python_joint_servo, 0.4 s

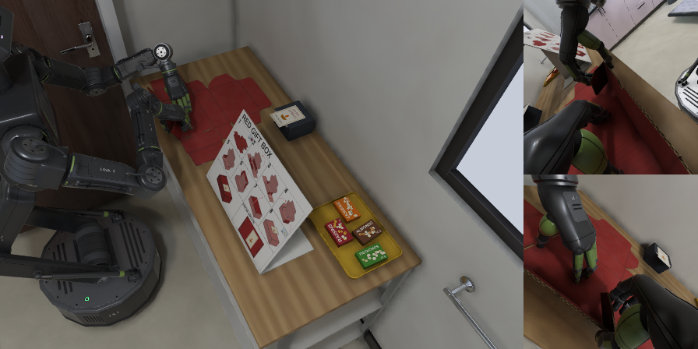R joints 56 12 -71 103 22 -93 68, 468 40 54, 1 0 -100, 99 13 1, 41, tips 15 15 124, 21 73 125, 4 68 125, -13 67 122, -28 90 109. L joints 37 20 -14 77 64 -99 -70, 507 181 15, 1 -2 -100, -2 100 -2, 96, tips 11 9 123, 20 -102 125, 2 -104 124, -13 -103 122, -28 -101 104. Torso joints 394. Base. Camera 284 -1075 1188, 27 55 -79, 91 -41 3
right.servo_j([0.969, 0.207, -1.248, 1.800, 0.388, -1.628, 1.179])
right.gripper.move(0.041)
right.move_thumb(0.015, 0.015, 0.124)
right.move_index(0.021, 0.073, 0.125)
right.move_middle(0.004, 0.068, 0.125)
right.move_ring(-0.013, 0.067, 0.122)
right.move_little(-0.028, 0.090, 0.109)
left.servo_j([0.650, 0.356, -0.251, 1.353, 1.119, -1.726, -1.223])
left.gripper.move(0.096)
left.move_thumb(0.011, 0.009, 0.123)
left.move_index(0.020, -0.102, 0.125)
left.move_middle(0.002, -0.104, 0.124)
left.move_ring(-0.013, -0.103, 0.122)
left.move_little(-0.028, -0.101, 0.104)
torso.move(0.394)
base.move(0.000, 0.000, 0.000)

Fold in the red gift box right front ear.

right.servo_j([0.968, 0.188, -1.252, 1.786, 0.382, -1.630, 1.184])
right.gripper.move(0.037)
right.move_index(0.021, 0.074, 0.125)
right.move_middle(0.004, 0.060, 0.125)
right.move_ring(-0.013, 0.058, 0.122)
left.servo_j([0.643, 0.356, -0.261, 1.339, 1.109, -1.726, -1.229])
left.gripper.move(0.095)
left.move_thumb(0.015, 0.008, 0.124)
left.move_index(0.021, -0.102, 0.126)
left.move_middle(0.004, -0.102, 0.125)
